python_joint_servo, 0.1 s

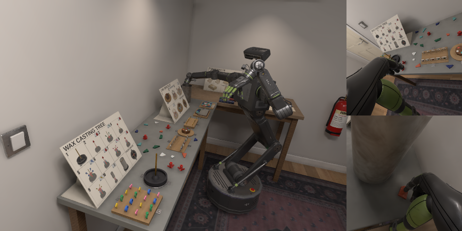R joints 64 79 -80 39 135 -69 -74, 387 -663 28, -8 8 -99, 92 40 -4, 54, tips 15 -5 125, 15 85 125, 6 43 74, -10 40 66, -21 39 59. L joints 84 68 -32 104 78 -109 26, 428 388 361, 1 0 -100, -100 -1 -1, 96, tips 15 12 123, 21 -106 124, 4 -106 125, -13 -107 122, -28 -104 102. Torso joints 419. Base. Camera 1072 1429 736, -25 -88 -40, -97 24 7
right.servo_j([1.116, 1.384, -1.400, 0.682, 2.364, -1.209, -1.295])
right.gripper.move(0.054)
right.move_thumb(0.015, -0.005, 0.125)
right.move_index(0.015, 0.085, 0.125)
right.move_middle(0.006, 0.043, 0.074)
right.move_ring(-0.010, 0.040, 0.066)
right.move_little(-0.021, 0.039, 0.059)
left.servo_j([1.462, 1.188, -0.567, 1.817, 1.367, -1.898, 0.462])
left.gripper.move(0.096)
left.move_thumb(0.015, 0.012, 0.123)
left.move_index(0.021, -0.106, 0.124)
left.move_middle(0.004, -0.106, 0.125)
left.move_ring(-0.013, -0.107, 0.122)
left.move_little(-0.028, -0.104, 0.102)
torso.move(0.419)
base.move(0.000, 0.000, 0.000)

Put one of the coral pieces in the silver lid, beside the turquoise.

right.servo_j([1.110, 1.411, -1.389, 0.826, 2.333, -1.060, -1.244])
right.gripper.move(0.043)
right.move_thumb(0.015, 0.006, 0.122)
right.move_index(0.016, 0.081, 0.113)
